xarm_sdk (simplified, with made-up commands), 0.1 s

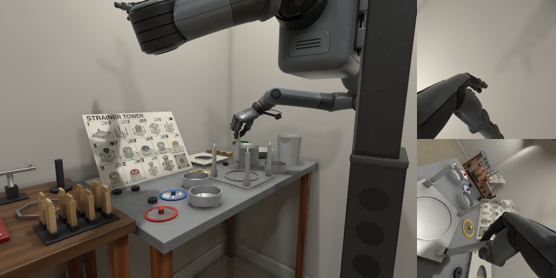R 416 -156 164, 47 -3 -88, 35 93 15, 2, tips 17 30 124, 24 55 125, 6 44 68, -13 42 60. L 653 231 631, 81 59 4, -59 81 -7, 96, tips 17 13 122, 29 -106 123, 6 -107 125, -18 -107 121. Base. Camera -131 775 312, 60 -79 -15, -80 -60 0
right.set_servo_cartesian([415.7, -155.6, 163.5, 170.1, 26.6, 155.0])
right.set_gripper_position(21)
right.move_thumb(16.6, 30.5, 123.6)
right.move_index(24.2, 54.7, 125.1)
right.move_middle(5.6, 44.0, 67.6)
right.move_ring(-13.4, 41.7, 59.5)
left.set_servo_cartesian([652.7, 231.2, 631.3, -60.8, 85.1, -24.8])
left.set_gripper_position(850)
left.move_thumb(16.9, 12.6, 122.0)
left.move_index(29.1, -106.0, 123.5)
left.move_middle(5.6, -106.9, 124.6)
left.move_ring(-18.0, -107.0, 121.0)
base.move(0.0, 0.0, 0.0)

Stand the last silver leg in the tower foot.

right.set_servo_cartesian([415.0, -155.5, 160.5, 170.1, 26.6, 155.0])
right.set_gripper_position(3)
right.move_thumb(17.5, 35.2, 122.6)
right.move_index(23.1, 50.3, 123.5)
right.move_middle(5.6, 44.0, 67.3)
right.move_ring(-13.5, 41.8, 59.2)
left.set_servo_cartesian([652.6, 231.3, 631.3, -60.9, 85.1, -24.8])
